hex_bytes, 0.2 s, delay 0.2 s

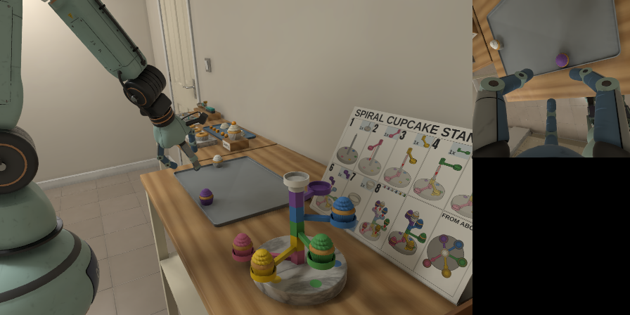R -159 308 884, 22 88 43, -37 48 -79, 66, tips 0 -41 147, 36 20 147, -35 21 147. Base. Camera 1344, -3 33 94, 100 8 0

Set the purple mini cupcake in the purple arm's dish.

87084E9428207F17E1892800800800800800800800800800800800800
